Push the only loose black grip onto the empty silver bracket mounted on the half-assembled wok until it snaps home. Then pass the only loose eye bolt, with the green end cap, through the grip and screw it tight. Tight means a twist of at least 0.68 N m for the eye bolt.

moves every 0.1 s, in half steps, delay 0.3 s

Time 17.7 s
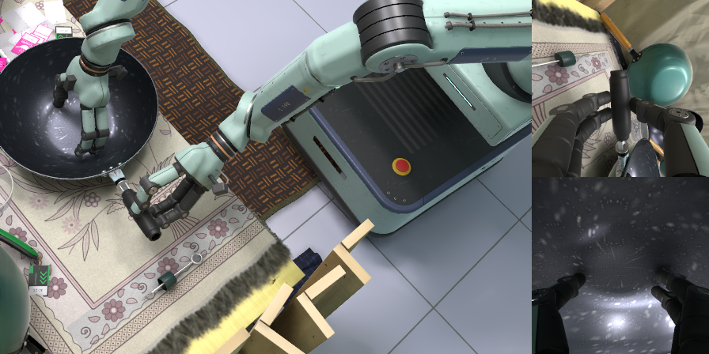C564 R441810415470592475554495416113t500431677i515567678m485565678e511683472 L485787358430541441452413497024t500524676i515478678m485477678e573679392

R518532489t500509501 L492508511
R519532491t500510501i500510499 L491506510e496506515
R518532489t500511501 L493506507
L495506507
Rt500512501i500511499 L497506505
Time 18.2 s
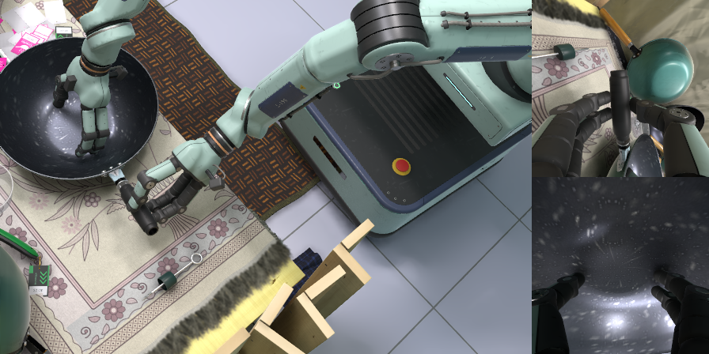C564 R442809415470592474555494416114t500429677i515565679m485565678e511683472 L483788361430541442451413498024t500524676i515478678m485477678e572681394

Rt500512501i500512499 L495504505
Rt500513501 L497504505
R517532493i500514498 L497504507
L497504505
Rt500512501
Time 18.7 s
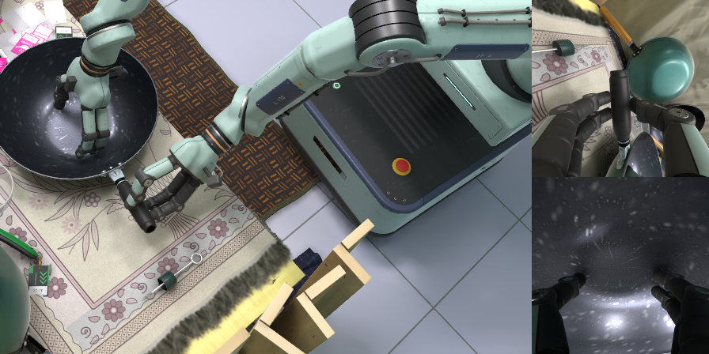C564 R442809414471592474555494416111t500431676i515563678m485565678e511683472 L482789362430541442451413498024t500524676i515478678m485478677e572682396

R519532491i500514498
Ri500515498
L498504502
hold
Ri500515498
R518532489t500510501i500515498 L497504505
R520532487 L493506507
R522532486i500516498 L492506511
R522532484 L492506513
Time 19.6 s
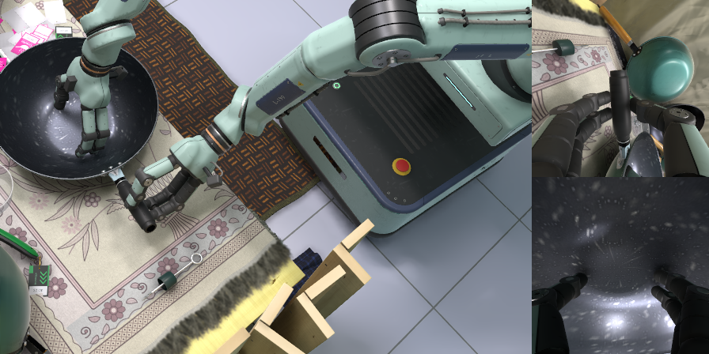C564 R442810414470592475555495416109t500434676i515565678m485565678e511683472 L482789363430541442451413498024t500524676i515478678m485478677e572682396

R522532484 L490508516
Rt500509502
Ri500519499 L492508515
Rt500508501i500520498
Ri500520498
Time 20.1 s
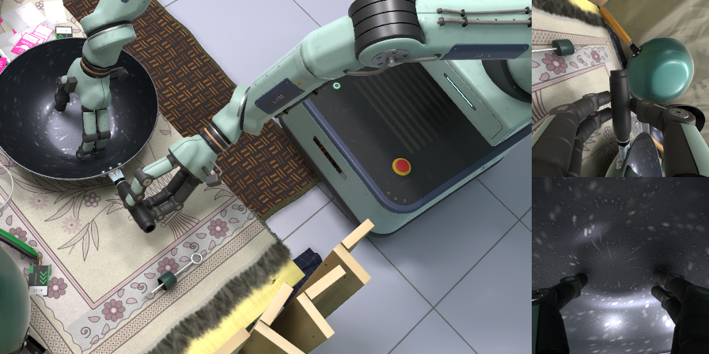C564 R442809413471592474555494416107t500435676i515562678m485565678e511683471 L482789363430540441451413498024t500524676i515478677m485478677e572682397

Rt500507501i500521498
Ri500522497
Rt500506501
Ri500523497
Rt500505501 L494508513
R519534491 L495506509
Rt500504500i500524496 L497504505
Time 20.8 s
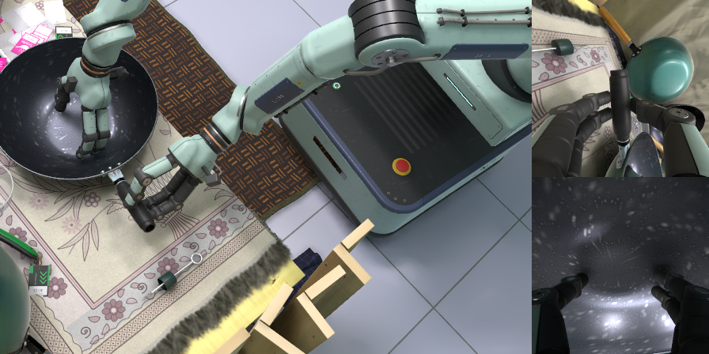C564 R442809414471592474555494416107t500435677i515563678m485565678e511683472 L482789363430540441451413498024t500524676i515478677m485478677e571682397

R517534493i500524496 L498504502
Rt500503500 L500502500
R515534495t500501501i500523496
R517534493t500500501 L500502498
Rt500499501
Rt500497501i500519496 L498502500
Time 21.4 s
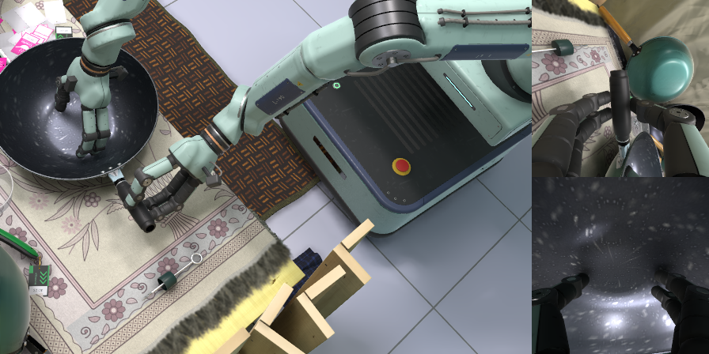C564 R442809414471592474555493417107t500437677i515566678m485565678e511683472 L482788362430541441451413498024t500524676i515478677m485478677e572682396

Rt500496500i500518496
Rt500495500
R514534498t500495500i500516497 L497502505
Rt500494500
R514534498i500515497 L496502503
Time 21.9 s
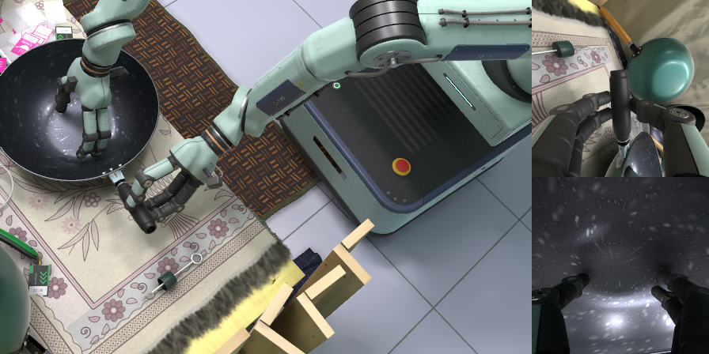C564 R442809413471592474555493417108t500437677i515569678m485565678e511683472 L483788362430541441451413498024t500524676i515478677m485477678e572681396

Rt500493500i500514498 L496502503
Rt500493500i500513498
Rt500492500 L498500500
Rt500492500i500513498 L500500498
Rt500491500i500512499 L500500498
Ri500511499 L500500498
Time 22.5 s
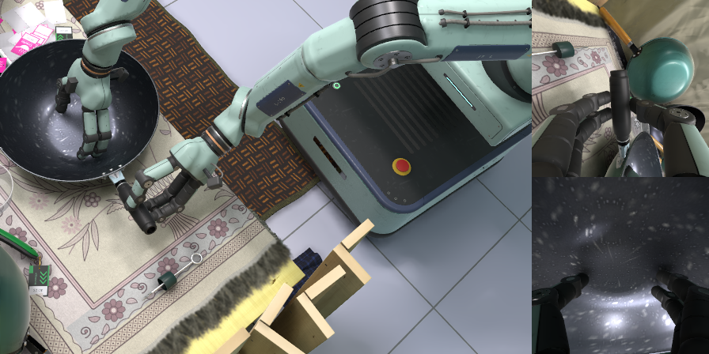C564 R443809413471592473555493417109t500436677i515569678m485565678e511683472 L483788362430541441451413498024t500524676i515478677m485477678e572681396

L500500498
Ri500510499
Rt500493499i500509499
R511536502
Ri500508499
hold
Ri500507500
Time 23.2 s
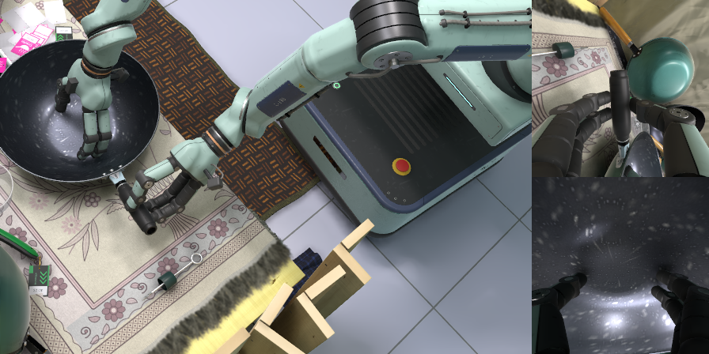C564 R443809413471592473555493417113t500432677i515569678m485565678e511683472 L483788361430541442451413498024t500524676i515478678m485477678e572681395

Rt500495500i500506500
Ri500505500 L500500500
Rt500496500 L502498498
Ri500504500 L501498496
hold
Ri500503501
Rt500497501i500502501
Ri500501501
hold
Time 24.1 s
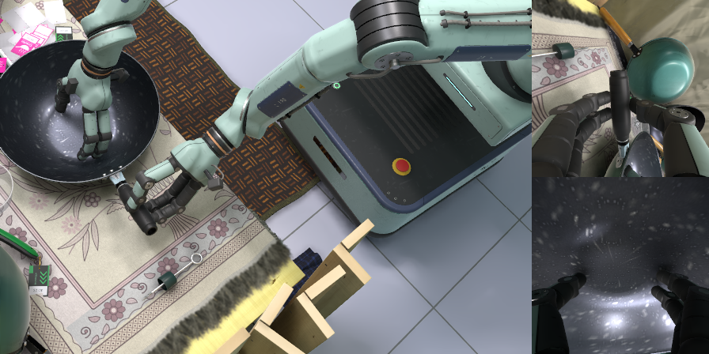C564 R443809412471592473555493417113t500432676i515569677m485565678e511683472 L483788361430541442451413498024t500524676i515478678m485477678e572681395

Rt500497500i500499501
hold
Ri500498501
R511530504i500497501 Lt500484494i500513496m500513496
R511518504i500496501 L500502500t500498500i500501500m500501500
R511506504t500498500i500496501 Lt500501500i500499500m500499500
R509498503
